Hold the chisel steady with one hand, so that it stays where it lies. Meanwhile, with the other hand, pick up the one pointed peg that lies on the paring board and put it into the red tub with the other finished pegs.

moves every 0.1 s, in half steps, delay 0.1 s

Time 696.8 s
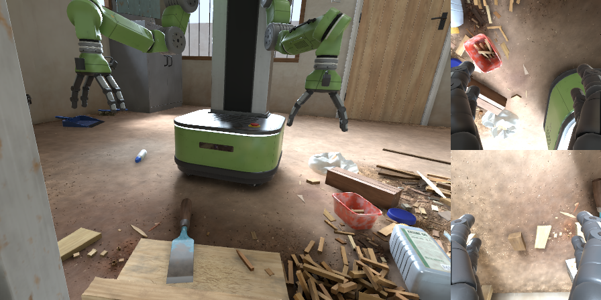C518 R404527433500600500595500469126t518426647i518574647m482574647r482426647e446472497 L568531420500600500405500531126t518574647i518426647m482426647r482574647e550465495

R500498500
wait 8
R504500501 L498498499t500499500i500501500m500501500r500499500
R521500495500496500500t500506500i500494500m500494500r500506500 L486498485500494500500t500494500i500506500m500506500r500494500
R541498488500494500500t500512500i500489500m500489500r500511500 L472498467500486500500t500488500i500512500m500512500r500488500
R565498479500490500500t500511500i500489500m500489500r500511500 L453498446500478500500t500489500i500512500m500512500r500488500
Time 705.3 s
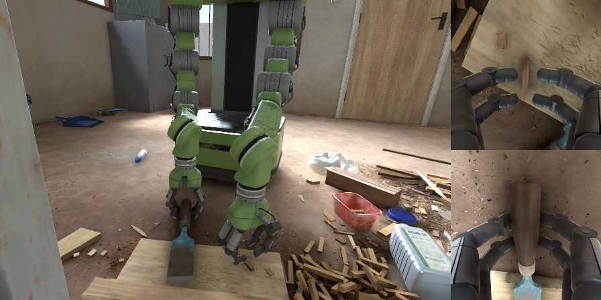C518 R474601407500600500599500511032t518476647i518524648m482523648r482477648e463529483 L516598360500600500412500452018t518519629i518485629m482485629r482515629e536509430

Rt500513495i500481493m500483493r500517493
Rm500483493r500518493
Rr500517494
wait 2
L500512500501500498500
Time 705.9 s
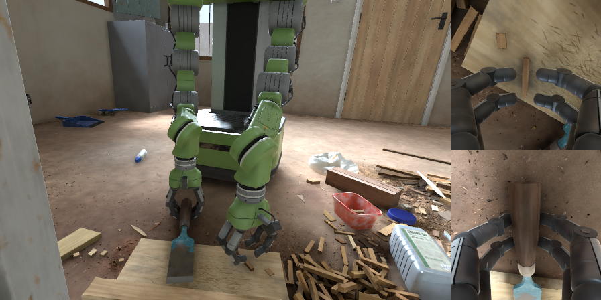C518 R474602408500600500599500511029t518478646i518522647m482521646r482478646e463529483 L516598360500600500412500452021t518519631i518482630m482482630r482518630e536509430

L500526500
L500530500
L500524500
L500512500
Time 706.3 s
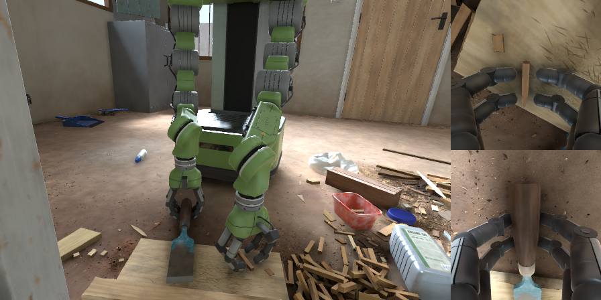C518 R474602407500600500599500511029t518478646i518522647m482521646r482478646e463529483 L516604360501600501412501452021t518519631i518482630m482482630r482518630e535507426

hold
hold
Lt500497500i500502500m500502500r500498500
Lt500495500i500504500m500504500r500496500
Lt500495500i500504500m500504500r500496500
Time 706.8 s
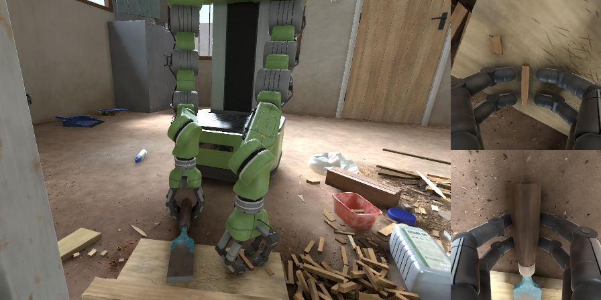C518 R474602407500600500599500511029t518478646i518522647m482521646r482478646e463529483 L516604360501600500412501452018t518517630i518483630m482483630r482517630e535507426

Lt500496500i500504500m500504500r500496500
Lt500497500i500504500m500504500r500496500
Lt500497500i500504500m500504500r500496500
Lt500497500i500504500m500504500r500496500
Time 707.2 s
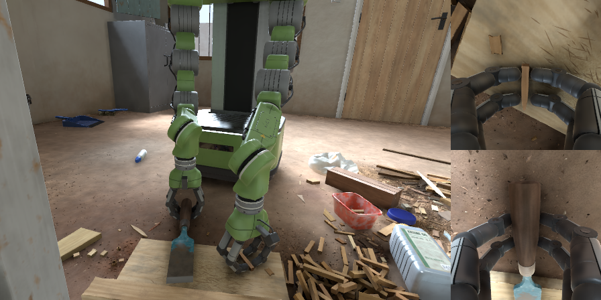C518 R474602407500600500599500511029t518478646i518522647m482521646r482478646e463529483 L516604360501600500412501452008t518512630i518487630m482487630r482513630e535507426

Lt500502500i500499500m500505500r500495500
Lt500500499i500502499m500502499r500498499
Lt500498498i500505497m500504497r500496497
hold
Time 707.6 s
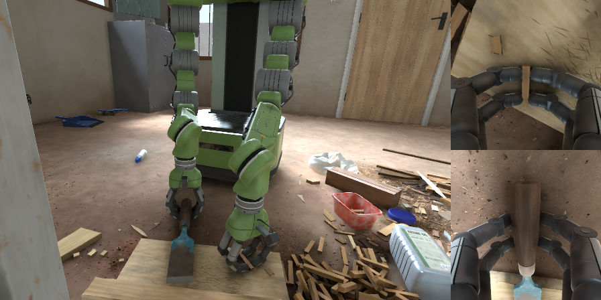C518 R474602407500600500599500511029t518478646i518522647m482521646r482478646e463529483 L516604360501600500412501452008t518512630i518488630m482489631r482511631e535507426

L502490501
L502480501
L502468501
L503458502
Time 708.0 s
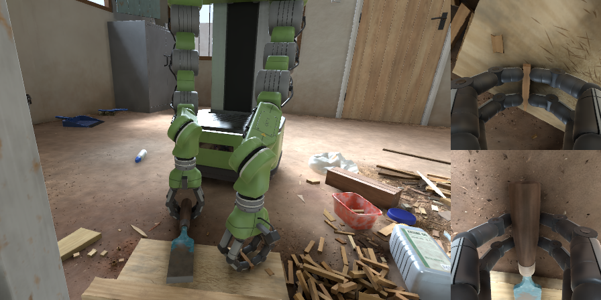C518 R474602407500600500599500511029t518478646i518522647m482521646r482478646e463529483 L516602360501600500412501452006t518511630i518490630m482489630r482511630e536508428

L505452504
L508458506
L505474504
hold
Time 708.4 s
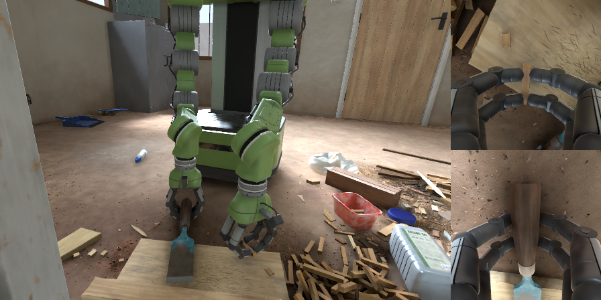C518 R474602407500600500599500511029t518478646i518522647m482521646r482478646e463529483 L517593361501600500412500452006t518511630i518490630m482490630r482510630e537509432

L500496500
hold
L502494501500502500500
L513480509500514500500
